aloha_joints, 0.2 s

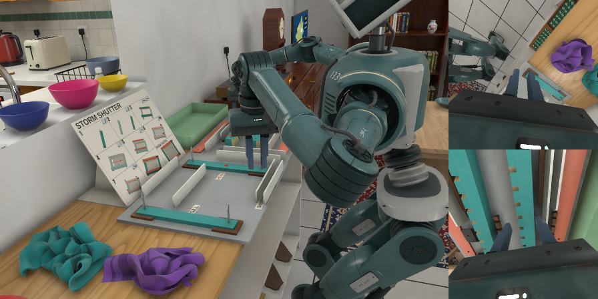R joints 101 52 -121 60 -72 75 85, 544 -462 90, -1 0 -100, 99 15 0, 50. L joints 111 90 -80 137 -66 110 -14, 256 330 254, 0 0 -100, 91 41 0, 18. Torso joints 306. Base. Camera 44 1078 616, 33 -86 -39, -94 -34 -5
[1.929, 1.563, -1.399, 2.395, -1.159, 1.919, -0.239, 0.16, 1.769, 0.904, -2.118, 1.045, -1.258, 1.307, 1.484, 0.45, 0.306, 0.000, 0.000, 0.000]

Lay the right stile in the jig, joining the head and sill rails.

[1.929, 1.563, -1.400, 2.395, -1.159, 1.919, -0.239, 0.16, 1.739, 0.884, -2.115, 0.970, -1.243, 1.296, 1.536, 0.45, 0.306, 0.000, 0.000, 0.000]
